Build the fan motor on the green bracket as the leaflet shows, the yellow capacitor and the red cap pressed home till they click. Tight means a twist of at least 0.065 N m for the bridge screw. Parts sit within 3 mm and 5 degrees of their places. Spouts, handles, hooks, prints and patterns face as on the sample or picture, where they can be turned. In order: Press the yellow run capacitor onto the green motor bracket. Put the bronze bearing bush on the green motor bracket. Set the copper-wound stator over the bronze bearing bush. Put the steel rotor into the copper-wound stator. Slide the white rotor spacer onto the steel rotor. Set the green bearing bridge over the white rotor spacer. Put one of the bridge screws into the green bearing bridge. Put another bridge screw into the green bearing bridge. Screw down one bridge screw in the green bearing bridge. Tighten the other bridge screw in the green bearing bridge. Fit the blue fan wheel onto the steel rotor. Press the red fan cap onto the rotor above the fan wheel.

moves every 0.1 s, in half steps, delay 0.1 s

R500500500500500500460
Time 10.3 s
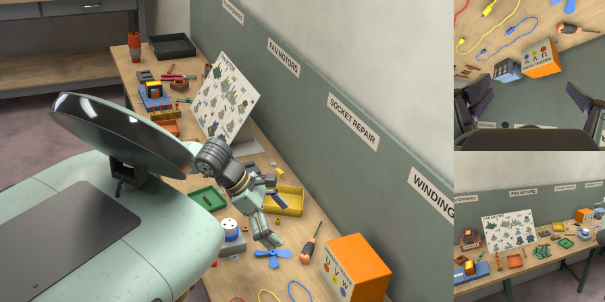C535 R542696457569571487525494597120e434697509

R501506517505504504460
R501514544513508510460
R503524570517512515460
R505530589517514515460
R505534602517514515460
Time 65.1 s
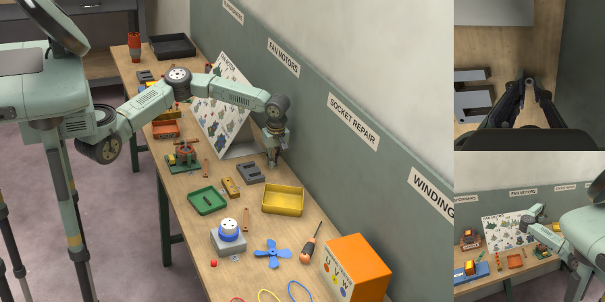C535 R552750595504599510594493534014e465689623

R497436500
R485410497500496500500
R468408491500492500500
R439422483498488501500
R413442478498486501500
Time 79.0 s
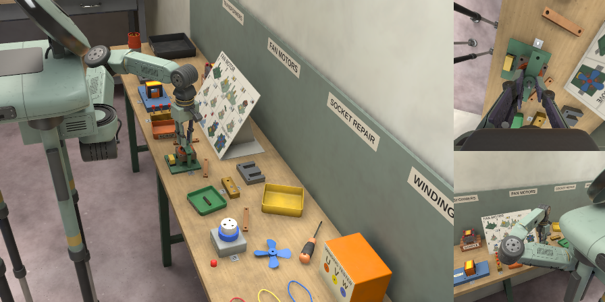C535 R472730596500600500577500564021e395679641

R500510500
R500504500
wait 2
R500500500
R500500500500500500510
hold
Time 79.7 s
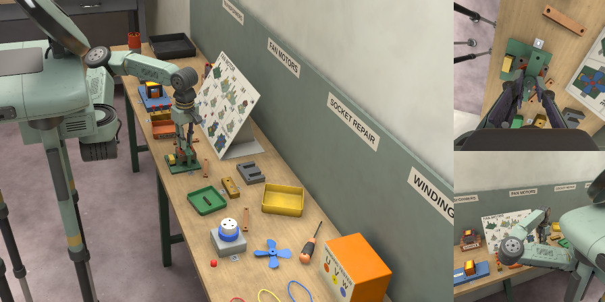C535 R472732596500600500577500564021e395680641

hold
hold
hold
hold
R500470500
R505444496500504500485
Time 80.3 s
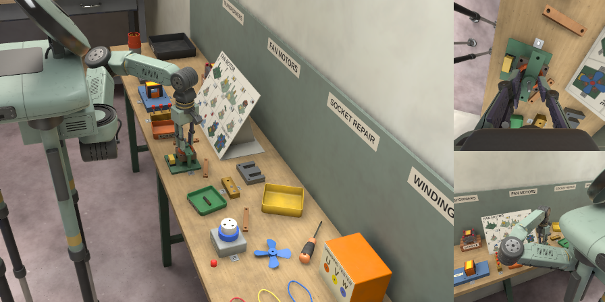C535 R472732596500600500577500564031e395680641

R526438478500518500500
R550452454500532500500
R568482438500538500500
R575512433500538500500
R576528432500538500500
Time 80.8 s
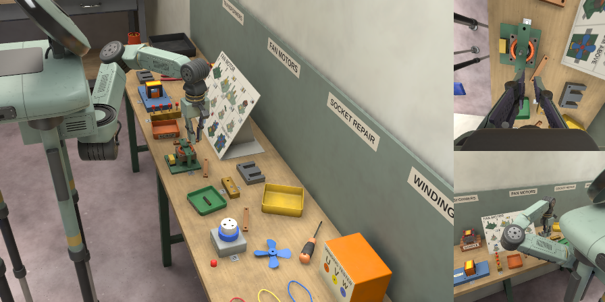C535 R484721586500600500589500545016e409674640

R575536433500538500500
R575542433499538498500
R575546433499540498500
R573546437499538498500
R569546439499538498500
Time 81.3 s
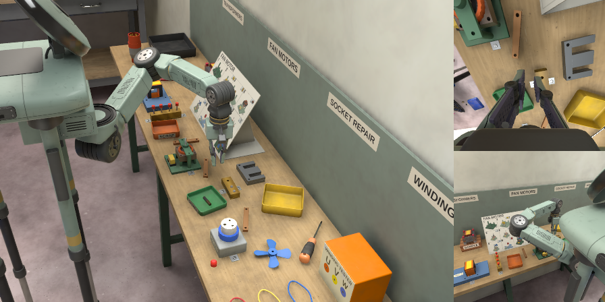C535 R503731569499600500599501511016e439677635

R555540450500538497500
R537530466500536497500
R519516483499524498500
hold
hold
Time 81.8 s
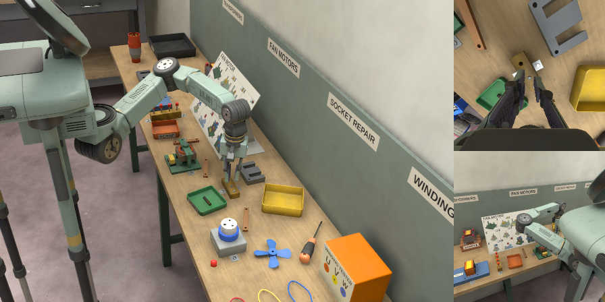C535 R514739559499600500599501483016e456682628

R500500500
R500502500
R500514500
R500528500
R500528500
R500522500
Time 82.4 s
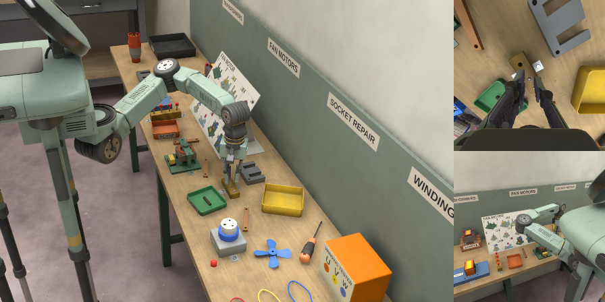C535 R514743559500600500599500483016e457685629

R500516500
R500516500
R500510500
hold
R500506500
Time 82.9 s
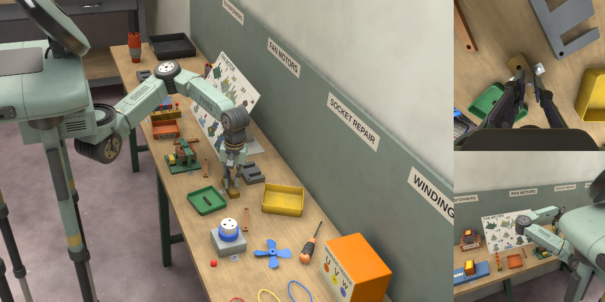C535 R514746559500600500599500483016e457686629

hold
hold
R500504500
R500502500500500500492
R500502500500500500492
R500502500500500500492
R500500500500500500489
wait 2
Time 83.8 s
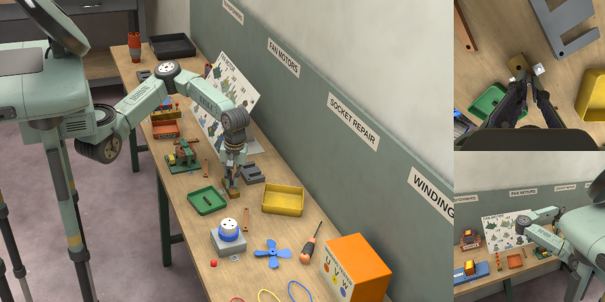C535 R514746559500600500599500483008e457686629

hold
hold
R500474500500492500500
R497450502500478500500
R487442510500446500500e473450498
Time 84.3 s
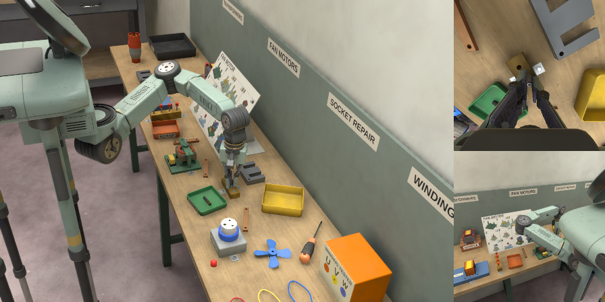C535 R514744559500600500599500486007e456685629

R475450517500416500500e465462507
R465458524500400500500e459480516
R461466528500398500500e455486520
R456472531500398500500e453492521
R456474531500398500500e446484518
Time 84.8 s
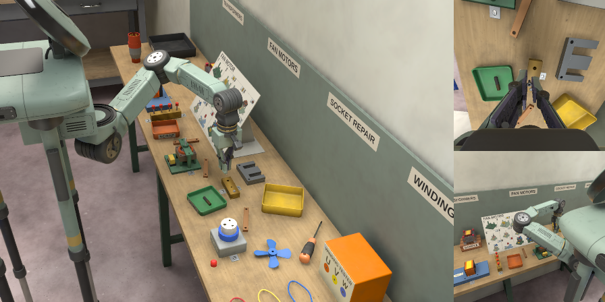C535 R507731564501600500583499556007e447677631

R453478531498398501500e446492518
R453480531500398503500e444488515
R453482534500396503500e442492517
R451484535501396502500e438492515
R450488533500396500500e437500516
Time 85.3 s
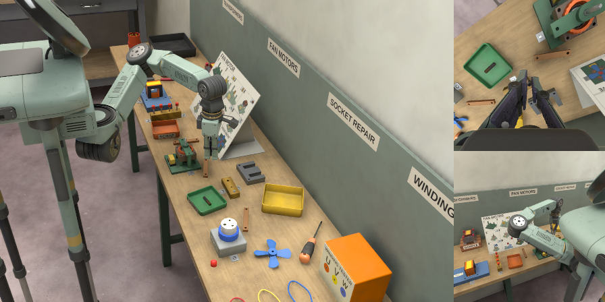C535 R495725572500600500504500600007e432674636

R451492535500398500500e434500513
R451496535498396501500e429492506
R453500534500396503500e433500508
R458508527500396503500e438494502
R467516523500398500500e448502502
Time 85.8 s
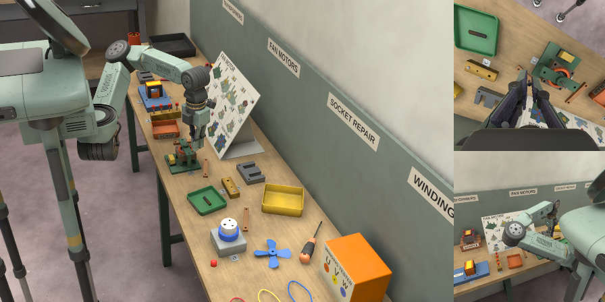C535 R480723582500600500415500553007e410673640

R478520514501398502500e467500500
R490518507500404500500e487508503
R498510501500440500500e500506503
R500504500500478500500
hold
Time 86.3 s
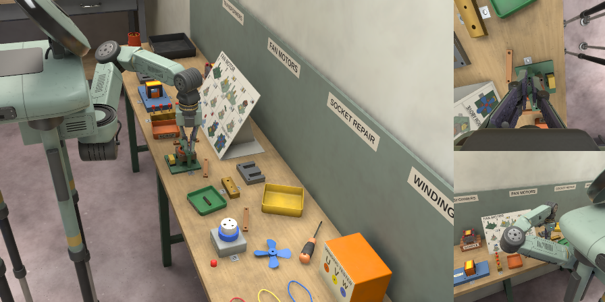C535 R476727585500600500401500483007e405674640

hold
R500504500
R502508499
R502510499
R500510500
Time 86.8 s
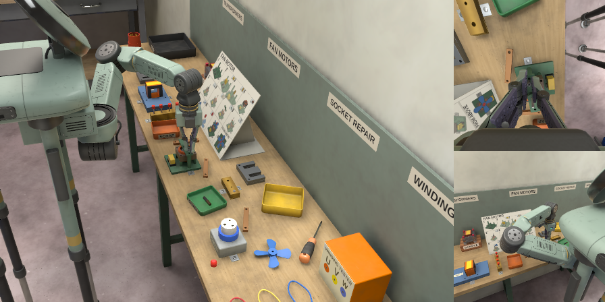C535 R476728585500600500402500482007e406675640

R500512500
R500514500
R499514498
R499514498
R500508500
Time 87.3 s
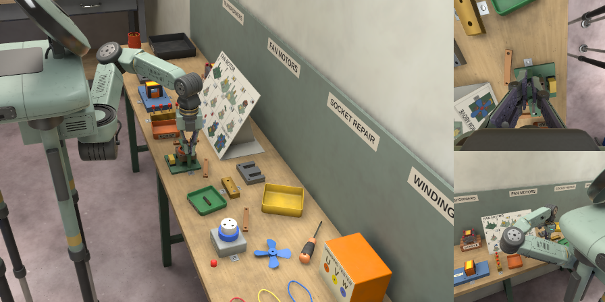C535 R476732585500600500402500482007e406676641

R500504500
hold
hold
R497502500500548500500
R494500499500596500500
R494500502500616500500e521570521
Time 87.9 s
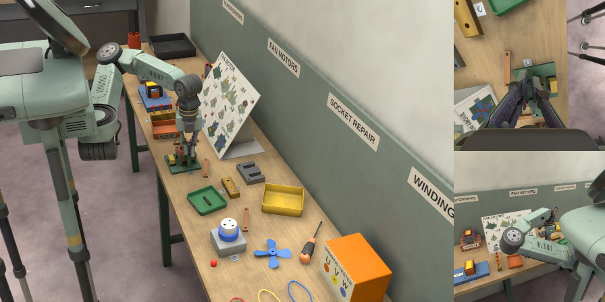C535 R476732585500600500400500495007e406678641

R492500503500618500500e510546513
R494500505500620500500e497514502
R494500505500618500500e492500499
R495500506501620502500e490496500
R498500507501618502500e492492499
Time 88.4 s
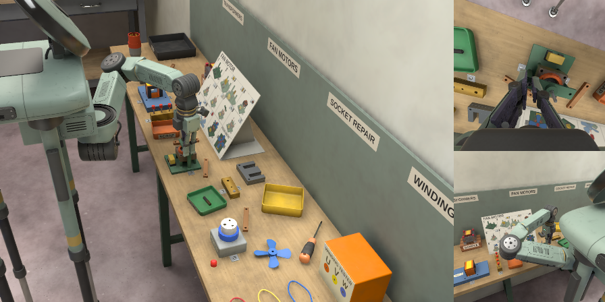C535 R475732585500600500448500585007e408687644

R499500508500618500500e494502499
R499500508500612500500e495496496
R499500506501568502500
R500500503501528502500
hold
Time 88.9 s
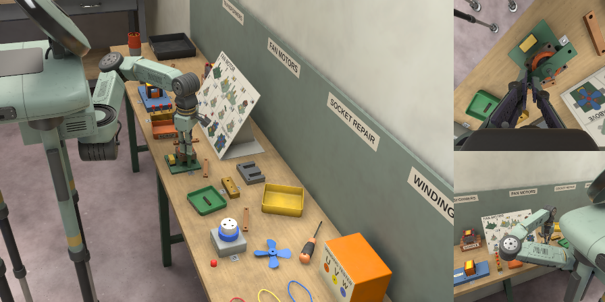C535 R475732587500600500539500592007e406686644

hold
R501500502500542500500e497496500
R504500505500586500500e501504502
R505500504500604500500e500496500
R505500504502604499500e506506501
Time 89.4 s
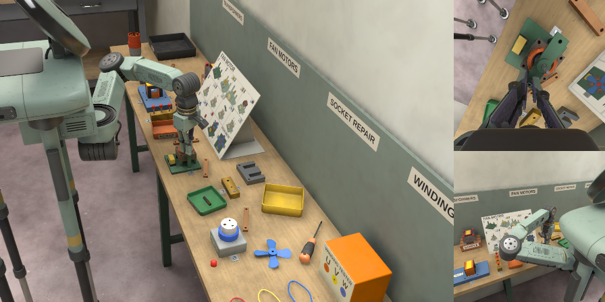C535 R475732587500600500567500574007e406687644

R507500502502606499500e504500499
R507500502500608500500e506504501
R507500500500606500500e507498500
R507500500500606500500e504494499
R506500498500606500500e506500501
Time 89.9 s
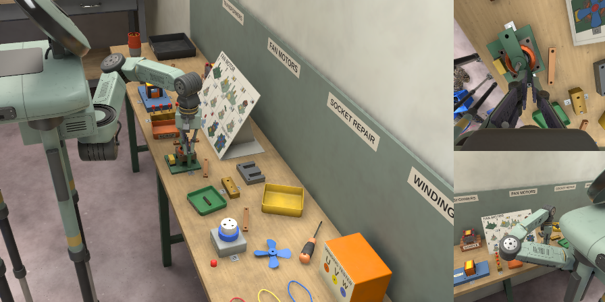C535 R476732588500600500599500486007e408687644

R506500498500606500500e507500500
R506500495500608500500e511504502
R504500495500606500500e504494499
R504500495499608498500e507504500
R502500493499606498500e504500499
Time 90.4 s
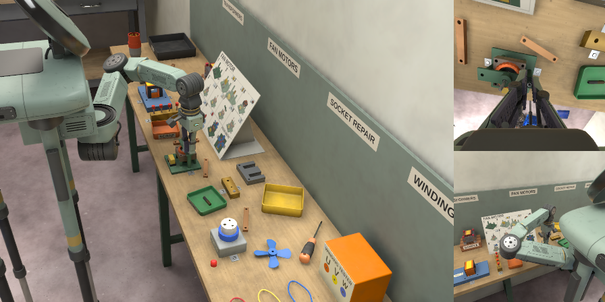C535 R478732587500600500543500410007e409687644

R501500494500606500500e510510503
R501500494500600500510
R500500497500562500507
R499500498500522500500
R499500498
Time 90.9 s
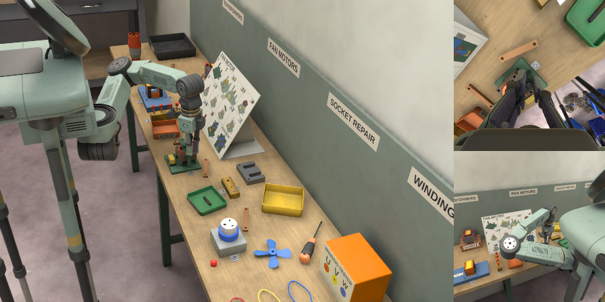C535 R478732586500600500461500408015e413691645

hold
hold
hold
R508476491
R523456480
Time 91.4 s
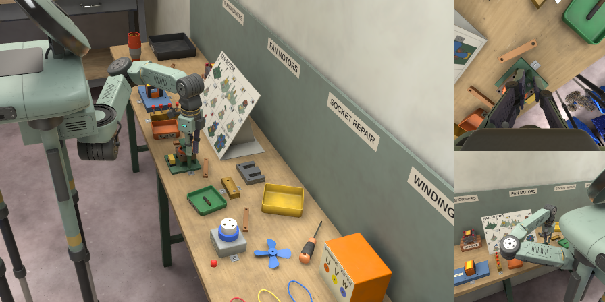C535 R478732585500600500459500409014e413691645

R550460457500498500500e568454481
R571480438500496500500e594454471
R584496428500496500500e608462463
R587508426499496498500e607474459
R584518428499496498500
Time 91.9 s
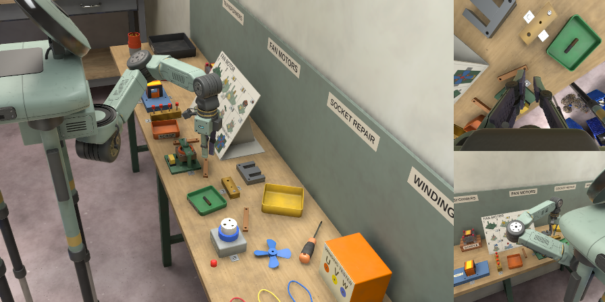C535 R494725571499600500462500408014e432681639

R581524428499496498500
R581536428499496498500
R573544437499496498500
R553546457500496497500
R532544473500496497500
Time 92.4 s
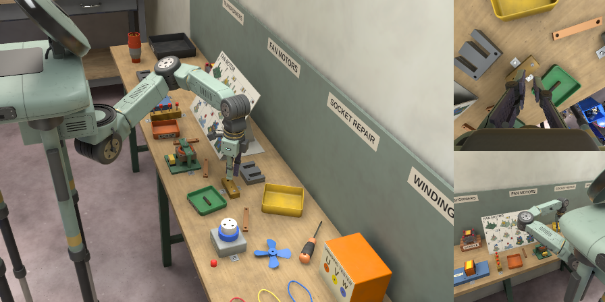C535 R514734553499600500465499406014e458680626

R513528487
R505510496
hold
hold
R501516502
R501532502
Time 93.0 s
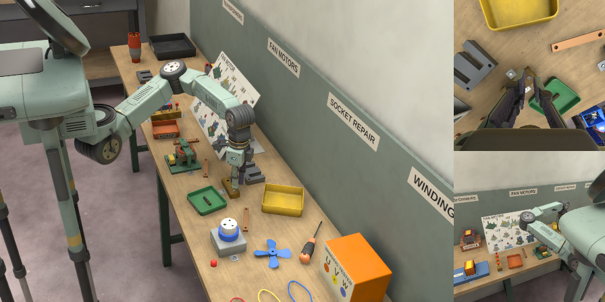C535 R517739551500600500466500406014e463682623

R500536500
R499528498
R500516500
R500506500
hold
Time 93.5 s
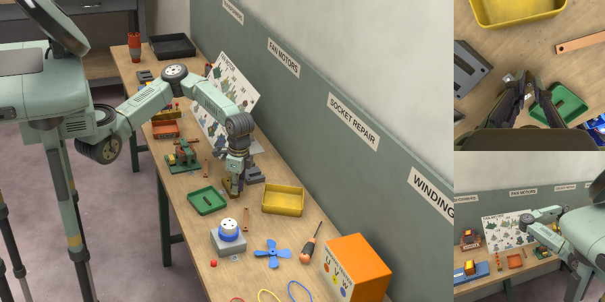C535 R517746551500600500466500406014e463686624

R500502500500500500493
R500502500500500500493
R500502500500500500493
R500500500500500500491
hold
hold
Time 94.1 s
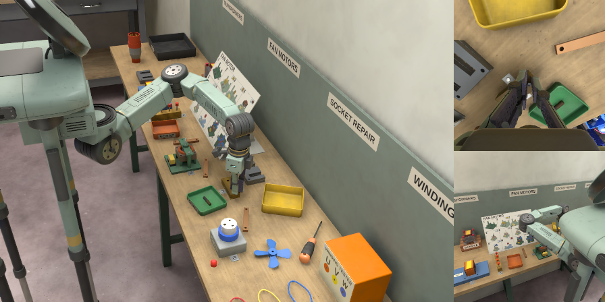C535 R517746551500600500466500406007e463686624

hold
hold
R500470500
R501440502500492500500
R513428513500460500500
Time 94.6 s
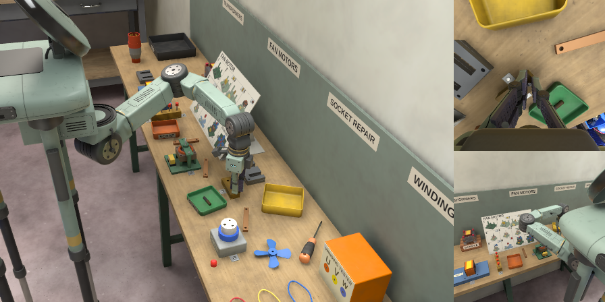C535 R517744551500600500466500406007e463685624

R524434525500424500500
R533450540500402500500e487476500
R536462550500394500500e487484503
R536472560500392500500
R534474565500390500500e482486506
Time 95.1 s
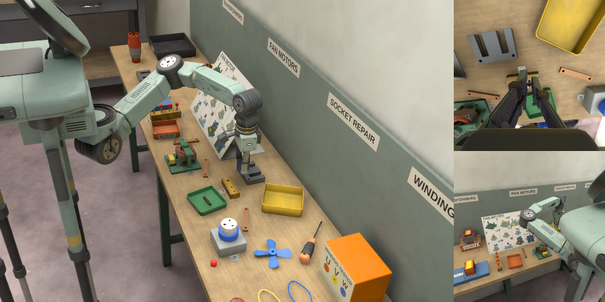C535 R525727560500600500541500409007e459675623

R525476569500390500500e483498513
R515482569502392499500e474490515
R502484572502392499500e462482516
R488486570500392500500e460496523
R472488569500390500500e451496528
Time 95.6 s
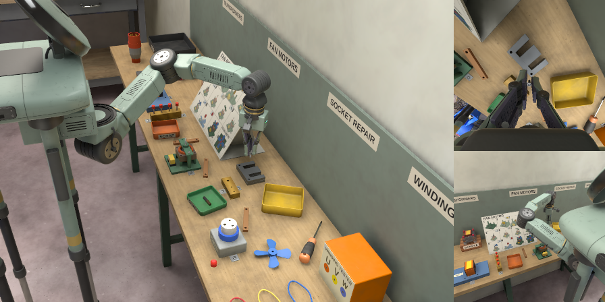C535 R529722577500600500597500476007e454673626

R460492563500392500500e445498530
R451494555501394502500e441498528
R444498548501392502500e437494526
R436500541501390502500e432500527
R433500534500392500500e429496522
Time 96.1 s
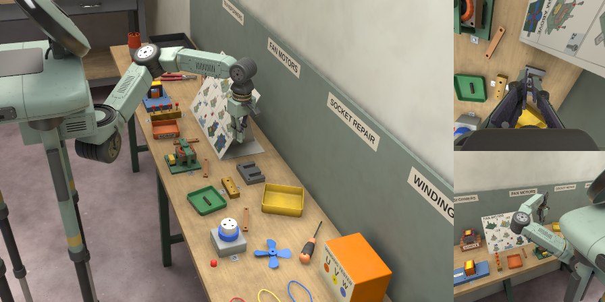C535 R518720593500600500571499570007e438672633

R432502529500390500500e429506522
R429502526498390501500e427498516
R427504523498390501500e425502514
R427504520498390501500e426500509
R427508516500392503500e428506507
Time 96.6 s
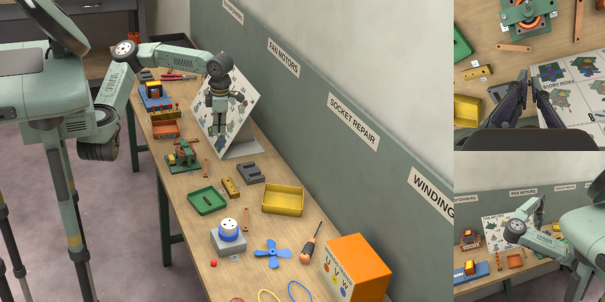C535 R499721601501600500479500598007e418673639

R427510513500392503500e424502503
R427510510498392501500e421494495
R426510509500392500500e420502494
R429514506500390500500e424504490
R441516505498392501500e436508491
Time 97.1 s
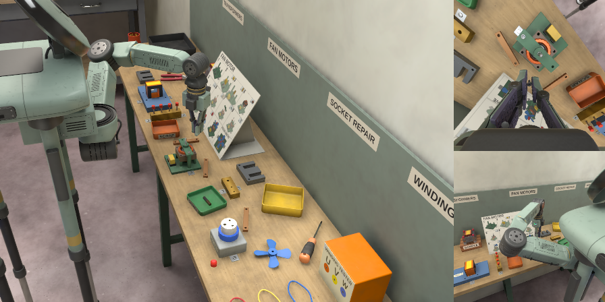C535 R480723605501600500406500535007e396673639

R457516503498392501500e455510494
R473516501500398503500e472506496
R488510501500436503500e489498496
R498504501500476500500
hold
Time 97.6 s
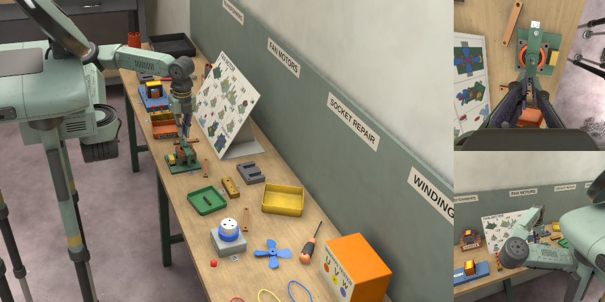C535 R469727605500600500413500451007e385674637

R500500500
hold
R500504500
R500508503
R500510503
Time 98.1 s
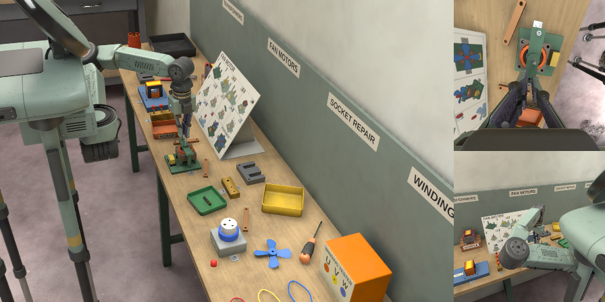C535 R469728605500600500414500449007e385674637

R500510500
R499512498
R500512500
R500514500
R500514500
